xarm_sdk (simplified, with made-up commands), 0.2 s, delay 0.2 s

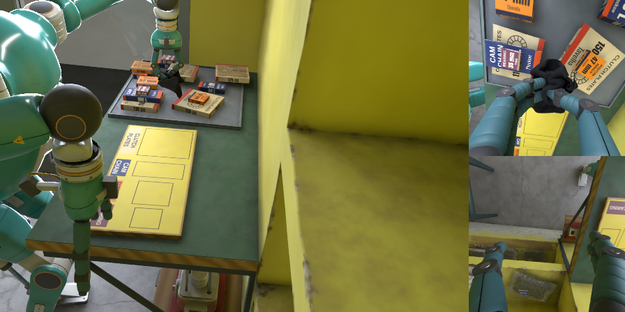R 340 -523 164, 0 0 -100, 0 100 0, 126, tips 0 -75 146, 12 74 147, -12 74 147. L 433 213 127, 0 -1 -100, 100 3 0, 0, tips 0 5 141, 12 -8 145, -12 -7 144. Base. Camera 472 -971 654, 14 81 -57, 99 -11 9
right.set_servo_cartesian([339.9, -522.6, 163.8, -179.8, -0.2, 179.9])
right.set_gripper_position(850)
right.move_thumb(0.0, -74.9, 145.6)
right.move_index(11.5, 73.7, 146.7)
right.move_middle(-11.5, 73.7, 146.7)
left.set_servo_cartesian([432.7, 213.2, 126.7, 179.8, 0.4, 91.6])
left.set_gripper_position(0)
left.move_thumb(0.0, 5.2, 140.7)
left.move_index(11.5, -7.9, 144.7)
left.move_middle(-11.5, -7.4, 144.3)
base.move(0.0, 0.0, 0.0)

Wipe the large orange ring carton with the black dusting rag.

right.set_servo_cartesian([339.8, -522.5, 164.3, -179.7, -0.1, 179.9])
right.move_index(11.5, 73.6, 146.8)
right.move_middle(-11.5, 73.6, 146.8)
left.set_servo_cartesian([398.6, 307.3, 127.8, 179.9, 0.1, 94.0])
left.move_thumb(0.0, -11.8, 130.7)
left.move_index(11.5, 9.3, 136.3)
left.move_middle(-11.5, 9.6, 135.3)
